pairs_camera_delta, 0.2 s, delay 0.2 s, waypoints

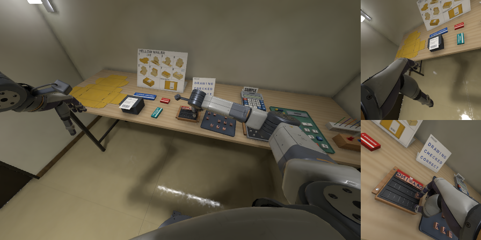R 95 -41 760, 0 67 74, 32 -71 63, 13, tips 15 27 124, 15 65 125, 7 44 74, -10 40 66, -21 39 60. L -374 -2 438, 0 69 73, 26 70 -66, 96, tips 15 12 123, 21 -106 124, 4 -106 125, -13 -107 122, -28 -104 102. Base. Camera 573, 0 -69 -72

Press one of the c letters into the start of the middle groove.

R: position x=+1 y=-7 z=-10 rotation rx=-1.6 ry=-0.3 rz=-0.3 grip=+8 thumb thumb_x=+0 thumb_y=-4 thumb_z=+0 index index_x=+1 index_y=+9 index_z=+1 middle middle_x=+0 middle_y=+0 middle_z=+0 ring ring_x=+0 ring_y=+0 ring_z=+0 little little_x=+0 little_y=+0 little_z=+0 | L: position x=+0 y=-1 z=+2 rotation rx=-0.2 ry=+0.0 rz=+0.0 | base forward=+0 left=+0 turn_left=+0.0
